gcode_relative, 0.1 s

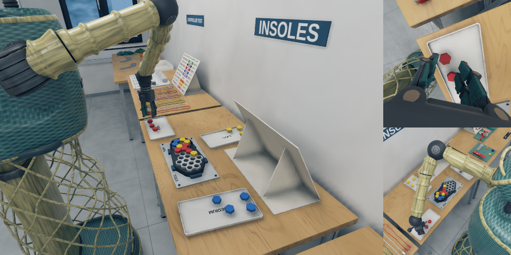R 493 244 76, 0 -2 -100, 79 -61 1, 48. Base. Camera 329 -1034 641, 28 84 -47, 94 -34 -4

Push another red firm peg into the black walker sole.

G91 G1 X-0.1 Y1.2 Z-5.1
